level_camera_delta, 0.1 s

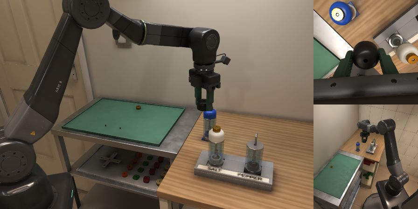R 137 407 840, 0 100 0, 51 0 -86, 48. Base. Camera 603, -3 43 90, 100 7 0

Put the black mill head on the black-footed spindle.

R531494458499507500490 B500500500
